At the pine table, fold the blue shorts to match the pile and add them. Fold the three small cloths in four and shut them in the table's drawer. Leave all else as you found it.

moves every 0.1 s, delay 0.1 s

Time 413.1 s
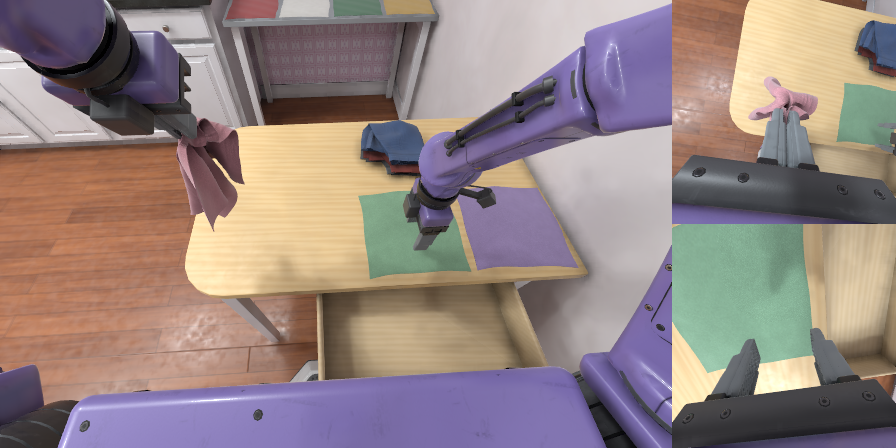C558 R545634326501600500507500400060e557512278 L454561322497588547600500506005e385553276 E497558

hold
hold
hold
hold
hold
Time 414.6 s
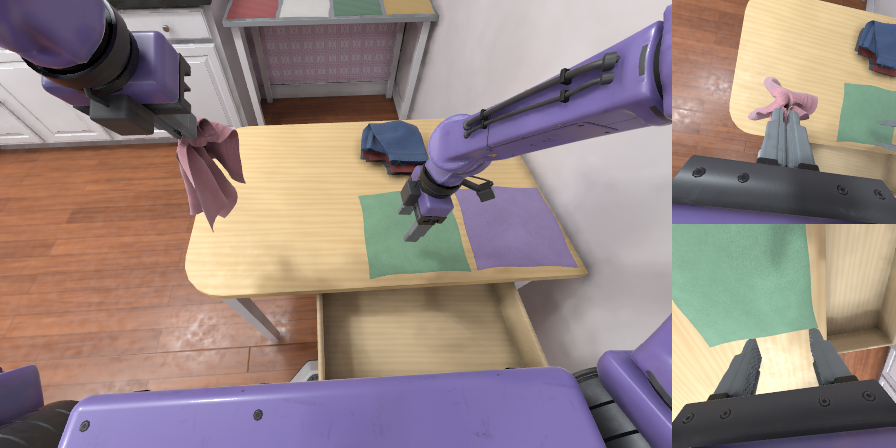C558 R538627328482598499507500400057e570511276 L454561322497588547600500506005e385553276 E497558

R463470507498500525500
R464472507498501526500
R463474506499501525496
R463476506499501525500
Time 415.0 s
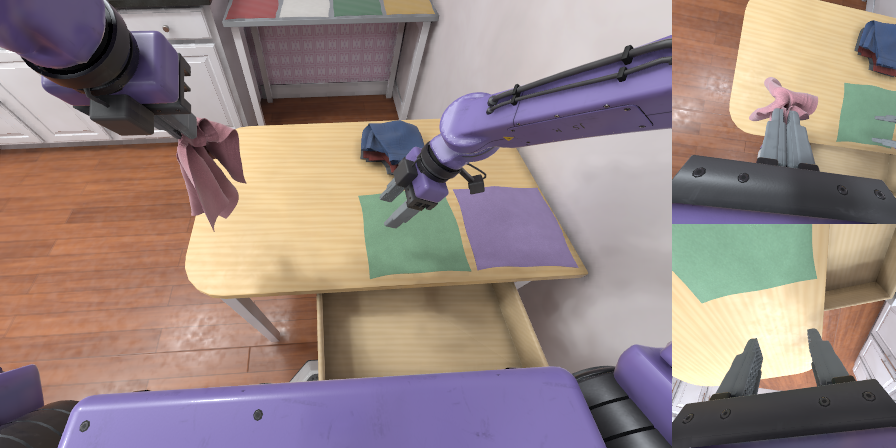C558 R526618330457590497507500400054e585514277 L454561322497588547600500506005e385553276 E497558

R463477505499500525500
R463478505499500525500
R463478505499500526500
R463479504499500526500e526534517
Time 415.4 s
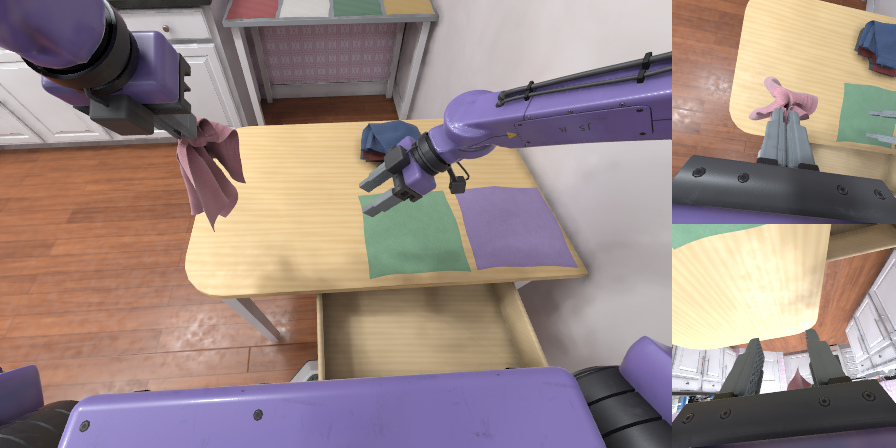C558 R514610331434575496507500400050e596522281 L454561322497588547600500506005e385553276 E497558

R462480504499501526497e522537519
R462481503498501525500e518540521
R461482503498501525500e516544522
R461483503499500525500
